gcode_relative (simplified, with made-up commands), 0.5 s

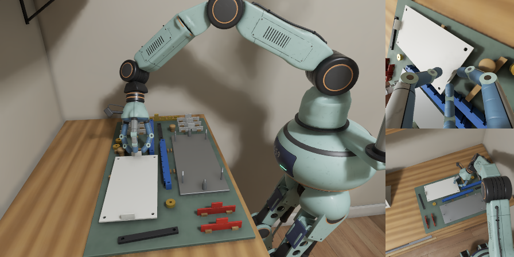R 593 -17 914, 2 55 -83, -3 -83 -55, 32, tips 0 -24 147, 21 12 146, -20 12 147. Base. Camera 524 690 1353, -14 -87 -47, -99 15 2

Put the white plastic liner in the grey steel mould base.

G91 G1 X0.3 Y0.0 Z-14.6 A0.0 B0.0 C0.0 S29.1
M100 (thumb) 0.0 2.9 -0.3
M100 (index) -1.8 -0.9 -0.7
M100 (middle) 2.9 -1.3 -0.1
